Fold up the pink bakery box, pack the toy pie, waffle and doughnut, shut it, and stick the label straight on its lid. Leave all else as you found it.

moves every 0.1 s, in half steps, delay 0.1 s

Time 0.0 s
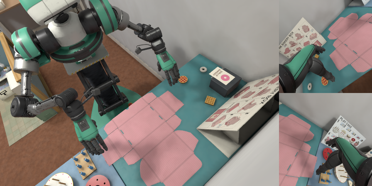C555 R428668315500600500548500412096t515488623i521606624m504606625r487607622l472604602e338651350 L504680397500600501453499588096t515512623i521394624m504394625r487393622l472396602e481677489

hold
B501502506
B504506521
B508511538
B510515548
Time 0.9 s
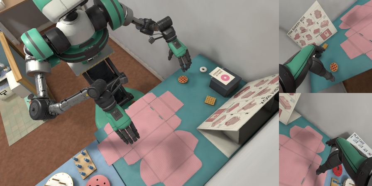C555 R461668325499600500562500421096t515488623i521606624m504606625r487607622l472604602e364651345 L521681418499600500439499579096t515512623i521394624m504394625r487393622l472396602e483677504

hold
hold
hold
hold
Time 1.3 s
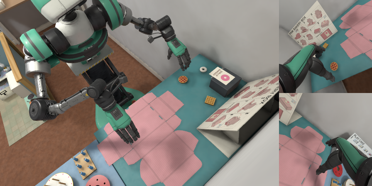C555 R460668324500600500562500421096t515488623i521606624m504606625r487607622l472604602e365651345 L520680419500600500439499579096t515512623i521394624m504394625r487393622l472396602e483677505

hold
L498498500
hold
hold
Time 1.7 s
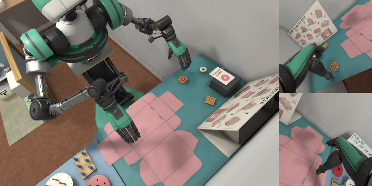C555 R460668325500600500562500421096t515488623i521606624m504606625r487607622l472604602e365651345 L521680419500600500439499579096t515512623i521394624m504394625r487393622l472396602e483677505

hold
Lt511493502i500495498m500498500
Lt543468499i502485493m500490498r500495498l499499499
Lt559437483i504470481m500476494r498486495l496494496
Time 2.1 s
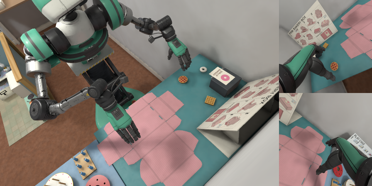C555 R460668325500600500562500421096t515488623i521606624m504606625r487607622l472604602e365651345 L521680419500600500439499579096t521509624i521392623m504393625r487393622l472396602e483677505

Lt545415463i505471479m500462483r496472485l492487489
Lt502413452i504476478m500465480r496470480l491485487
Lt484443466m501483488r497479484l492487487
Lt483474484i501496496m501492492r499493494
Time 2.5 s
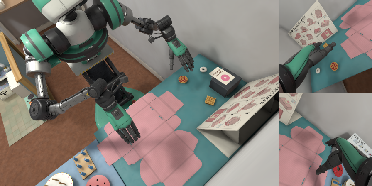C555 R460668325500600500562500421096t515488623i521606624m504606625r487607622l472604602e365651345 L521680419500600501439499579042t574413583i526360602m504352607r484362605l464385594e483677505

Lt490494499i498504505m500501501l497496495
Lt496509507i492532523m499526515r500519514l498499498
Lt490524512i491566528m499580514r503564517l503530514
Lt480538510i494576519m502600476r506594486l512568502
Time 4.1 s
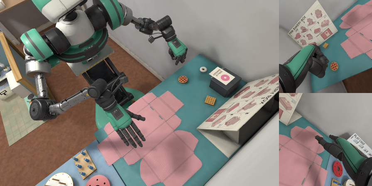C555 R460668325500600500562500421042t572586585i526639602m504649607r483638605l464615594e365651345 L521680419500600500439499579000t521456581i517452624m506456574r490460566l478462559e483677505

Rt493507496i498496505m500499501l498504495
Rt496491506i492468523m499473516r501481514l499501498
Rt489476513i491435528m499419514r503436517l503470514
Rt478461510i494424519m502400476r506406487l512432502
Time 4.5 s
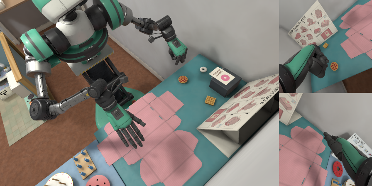C555 R460668325500600500562500421017t558597581i521624615m504634617r483631610l461617592e365651345 L521680419500600500439499579000t521456581i517452624m506456574r490460566l478462559e483677505

Rt467454498i498442504m503426454r506422454l515425473
Rt473466492i499470497r504462452l510452456
Rt484480495i499489498
Rt494494498i500495499m500499494r500499493l504499490
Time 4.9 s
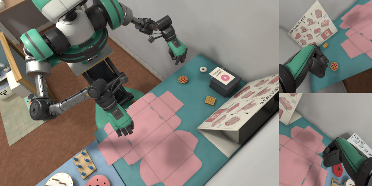C555 R460668325500600500562500421000t525549582i517555626m506544579r490540573l476538567e365651345 L521680419500600500439499579000t521456581i517452624m506456574r490460566l478462559e483677505

R498500498t497497499i501495499m500500496r500501495l501501496 L500500496
R484522481498500504500i501495499r500501496 L499512460502500498500
R469552460495500506500 L497528414505500494500
R457570445493500509500l500500499 L495536388507500491500
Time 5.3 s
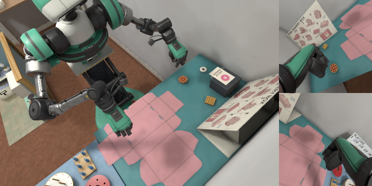C555 R458671322498600499562500421000t521545581i517549625m506543575r490540567l478539560e364651345 L521682413501600502439499579000t521456581i517452624m506456574r490460566l478462559e484677503

R455572443493500509500 L494538380505500490500
R455570445493500509500 L494538380505500490500
R456568449493500511500 L494538382505500490500
R460570453493502509500 L494538384503500490500
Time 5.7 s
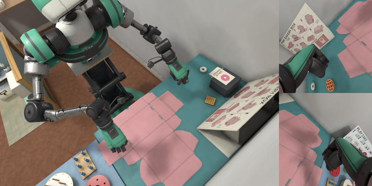C555 R448687310491599493562500421000t521544581i517548625m506543574r490540566l478539560e355655345 L520691388507599508439498579000t521456581i517452624m506456574r490460566l478462559e490677483

R464572455493502507500 L494540384503500490500
R473574466495500506500e482510505 L494550398503500490500
R480574476496500504500 L493564418503500492500
R489574487496500502500 L496580452
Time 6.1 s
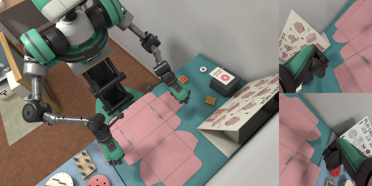C555 R441703301485598489561501421000t521544581i517548625m506543574r490540566l478539560e351658347 L519701365514598512439499579000t521456581i517452624m506456574r490460566l478462559e487676462

R498572498 L496586480
R502548504 L498562498
R500518502
L500502500
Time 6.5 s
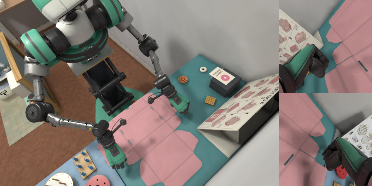C555 R441715300485598488562500421000t521544581i517548625m506543574r490540566l478539560e351662349 L519715361515598512439499579000t521456581i517452624m506456574r490460566l478462559e483678458

hold
L498502500
R500514500 L496514500
R500534500 L494528499
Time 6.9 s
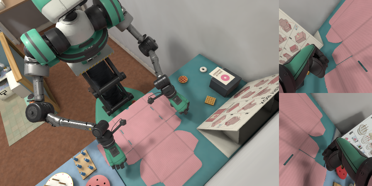C555 R440715300485598488562500421000t521544581i517548625m506543574r490540566l478539560e351662349 L519715361515598512439500579000t521456581i517452624m506456574r490460566l478462559e483679458

R502538502 L494532497
R500528500 L498524498
R500516500 L500514500
R498516502 L500510502i500501500
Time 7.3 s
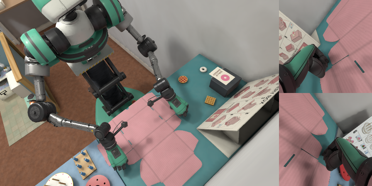C555 R441721300485598487562499421000t521544581i518546624m506543574r490540566l478539560e352664350 L518720360515598511439500579000t521456581i518453624m506456574r490460566l478462559e481680458

hold
Li500499500
Ri499503501
R503510508 L498504498
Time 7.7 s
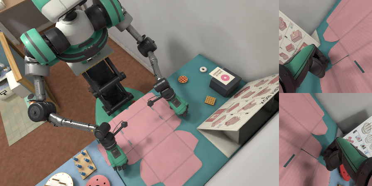C555 R441721300486598487562499421000t521544581i518546624m506543574r490540566l478539560e352664350 L518721360515598511439501579000t521456580i518454624m506456574r490460566l478462559e481680458

R507502513i499504501 L493500493i500499500
R513500515 L489500489
R513502513 L489498489t500499500
R515502513 L496498498i499496502
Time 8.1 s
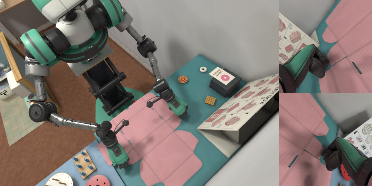C555 R442721302485598488561500421000t521544581i517548624m506543574r490540566l478539560e353664350 L516721359515598512438500579000t521457581i518455623m506456574r490460566l478462559e481680457

R515502513i499505502 L507500507i499495502
R519502516 L513500511i499496501
R519502514 L517502511
R509504507i500499499 L517502511
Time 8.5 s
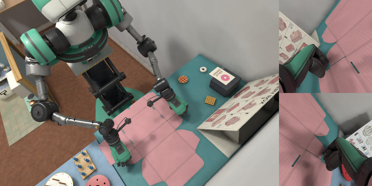C555 R445720304485598488561500421000t521544581i516552626m506543574r490540566l478539560e355665351 L518720361515598512438500579000t521456580i517451625m506456574r490460566l478462559e481680458

R494504497 L517502513i499496501
R490504495i500498499 L513502511i499495502
Ri500497499
Ri500497499 L502502502i499496501
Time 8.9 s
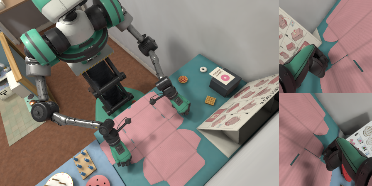C555 R445720304485598488562500421000t521544581i517550625m506543574r490540566l478539560e355665351 L521720362515598511439500579000t521456580i517450625m506456574r490460566l478462559e482680460

R498502498i501496499 Li499499500
Ri501495499
R502502498 L500504496
R508504497500498500500i501494498 L495504492
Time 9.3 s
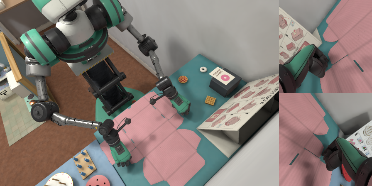C555 R445721303485598488561500421000t521544581i518546624m506543574r490540566l478539560e355665351 L521720362515598511439500579000t521456580i517449625m506456574r490460566l478462559e482680460

R512504499i500497498 L489506489500498500500i499499500
R512504503e510494497 L487506489
R508502505 L491506493
Ri499502501 Li500504499
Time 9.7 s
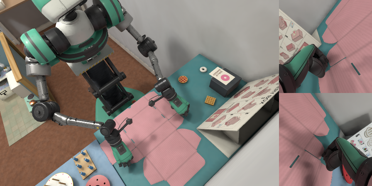C555 R447721303485598488562500422000t521544580i518542622m506543574r490540566l478539560e357664351 L519720361515598512438500578000t521456580i517450625m506456574r490460566l478462559e481680458

hold
Ri500501500
Ri500500499 Li501504498
R502500502509500489500 L496504498493502513500i500503499
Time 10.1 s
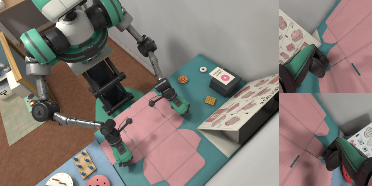C555 R446721304485598488562500422000t521544580i518543622m506543574r490540566l478539560e357664350 L520720361515598512438501578000t521456580i517452625m506456574r490460566l478462559e481679458

R500498500520500474500i500501501 L498500502482502526500
R500496500525500466500i500498500 L500500502475500532500i500502499
R500494500527498466500i500500501 L500498502473500534500i501505498
R502492500523498468500i501496498 L498494500477502532500i501506497
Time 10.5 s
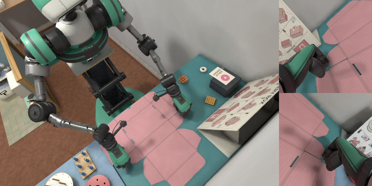C555 R446721303502600502562500421000t521544580i518544623m506543574r490540566l478539560e351664351 L520721361498600498438500578000t521456580i517452624m506456574r490460566l478462559e482680461

R504488502520500472500i501495497 L496488498478502526500i501504498
R507482507516500477500 L494484497482500522500i501504498
R509478509514500481500i501496498 L490482495485500517500
R511484511509498487500 L487486493491500513500
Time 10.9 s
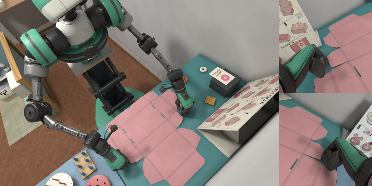C555 R446718303519597515562500421000t521544580i518541621m506543574r490540566l478539560e345664351 L520718361481597484438500578000t521456580i518454623m506456574r490460566l478462559e482681466

Ri501497499 Li501508497
Ri500497499 Li501505498
L489502493i501506497
Li501506497
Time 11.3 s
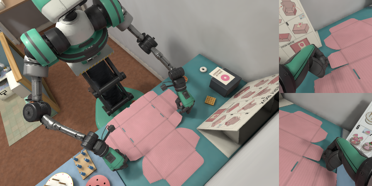C555 R446717303522596517562500422000t521544580i520536619m506543574r490540566l478539560e344664351 L520716361478596482437500578000t521456580i518458622m506456574r490460566l478462559e482681466

Ri500500501
Li501505498
hold
R511500509502500498500i500498499
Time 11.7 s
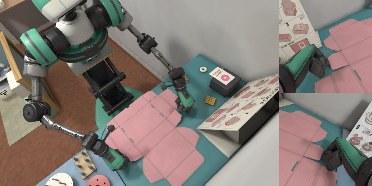C555 R446717303522596517562500422000t520543581i519538620m506543574r490540566l478539560e344664351 L520716361478596482438500578000t521456580i519463620m506456574r490460566l478462559e482681466

R513490511505500494500 L487494491497502506500
R517480515509500489500i499502501 L483484489493502511500i500501499
R520476518509500489500i499502500 L479476486491500511500
R522474520509500489500i498504502 L475474484491500513500i500499500
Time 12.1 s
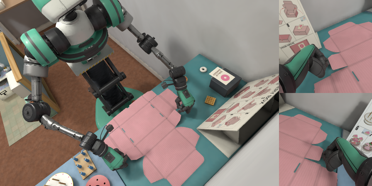C555 R447713304526594521562500422000t520543581i519537620m506543574r490540566l478539560e344664351 L519713360474594479438500579000t521456580i520464619m506456574r490460566l478462559e483681466

R528474522509500489500i498504502 L470476480493500511500i499497502
R532476525507500489500 L470478476493500509500
R535482529505500492500i498506502 L466482475495500508500i499496502
R537488529507500493500i497507502 L466486473495500508500i499497502
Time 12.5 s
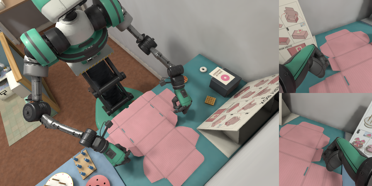C555 R453707308533591526562500421000t520543581i519539621m506543574r490540566l478539560e344664351 L513707356467591473438501578000t521456580i520465619m506456574r490460566l478462559e482681464

R539494529507500493500i497509503 L463492471495500508500i499497502
R541502529505500494500i497508502e520506502 L463498469495500508500i499497502
R539510529503500494500i497509502 L463504469497500506500
R538516527504500496500i496509502 L463510471496500504500
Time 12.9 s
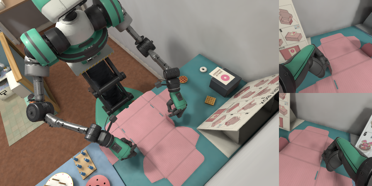C555 R461704315538588530562500422000t520543581i518543623m506543574r490540566l478539560e348665351 L505705350462587470438500578000t521456580i519462620m506456574r490460566l478462559e479682461

R536522527i496508502 L465518471i499497501
R534520527i497505501 L468522473i499497501
R530526526i497506501 L470526476i499496502
R526530522i497506501 L472530480
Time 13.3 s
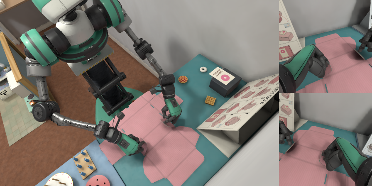C555 R468709321539587531562500422000t521544581i517547624m506543574r490540566l478539560e353668353 L498709343460587469438500579000t521456580i519460621m506456574r490460566l478462559e475683457

R522534518 L477534484e498502496
R517538513i497506501 L481538488e508496501
R515538509 L489538491i500499500e504498502
R508532505 L493532493
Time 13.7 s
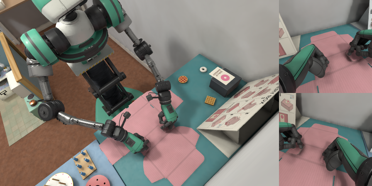C555 R472717324539587531562500422000t521544581i517549625m506543574r490540566l478539560e358671356 L493716340461587469438500579000t521456580i518457623m506456574r490460566l478462559e474684456

R502522504 L494520497i499498500
Li499497501
R500516504i497505501
hold
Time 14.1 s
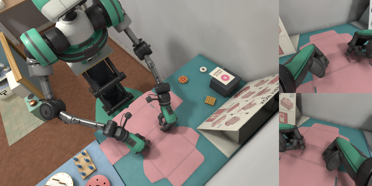C555 R473718324540586530562499421000t521544581i517548624m506543574r490540566l478539560e359672357 L493718340461586468438501578000t521456580i518458622m506456574r490460566l478462559e474683455

Li499498501
R498510504 L498506500i500499501
R494472500 L502468504502500500500
R485426493500500504500i497506501 L509422511504500498500i500501500
R464396479493500511500 L528396528507500489500i499500500
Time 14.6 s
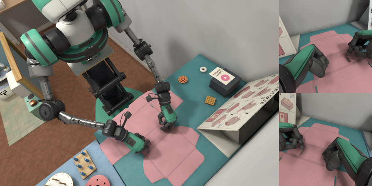C555 R473714324539587531562500421000t521544581i517549625m506543574r490540566l478539560e358671356 L493714340461587469438500578000t521456580i518457622m506456574r490460566l478462559e474684456

R442402475486498519500i499501500e463452465 L540404551515500483500i499496502
R422424480482498526500i500499500e451452468 L540424571520500476500i499495502
R409448491483500532500i500499500 L531446586524502474500
R401476518483500534500 L506476598528502476500i500498501
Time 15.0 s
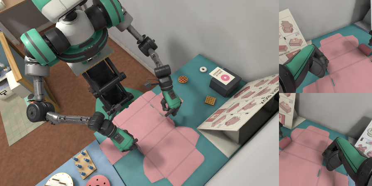C555 R459697319526594521562500422000t521544581i517548624m506543574r490540566l478539560e350663350 L501696352474594479438500578000t521456580i517454624m506456574r490460566l478462559e482680459

R401500544485498533500 L481500606530502477500
R400514556487498533500 L467514611530500479500
R401516560489498533500 L465518611528500480500
R403518560489500533500 L467518609530502479500e514494567
